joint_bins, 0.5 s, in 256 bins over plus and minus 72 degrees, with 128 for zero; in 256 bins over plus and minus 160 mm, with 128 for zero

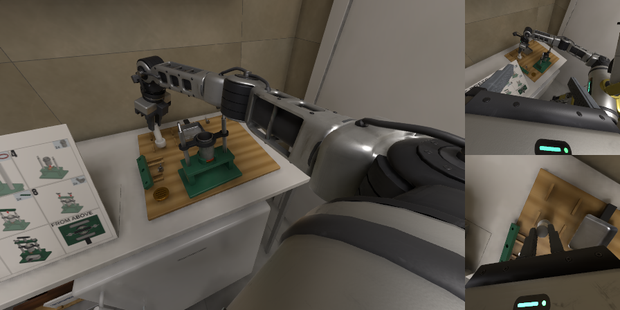R joints 83 18 -75 37 -102 72 -6, 684 -197 125, 32 14 -94, 40 -92 0, 23. L joints 108 59 -42 91 -48 93 -12, 357 215 557, 25 -83 -49, -96 -29 0, 110. Torso joints 467. Base. Head -42 43. Camera 102 -55 466, 54 -49 -68, -67 -74 0

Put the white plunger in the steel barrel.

134 161 130 191 128 147 169 0 128 128 128 128 128 128 128 255 128 128 128 128 128 128
